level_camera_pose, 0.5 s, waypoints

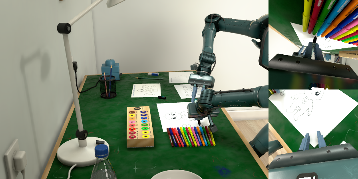R 264 578 1470, -30 82 -49, -85 0 53, 26. L 233 562 1251, -1 64 77, -100 1 -3, 10. Base. Camera 594, -1 33 94, 100 4 0
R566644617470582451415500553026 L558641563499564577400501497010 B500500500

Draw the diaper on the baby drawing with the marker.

R566645618470582452415501553026 L557641565498564577400501497000
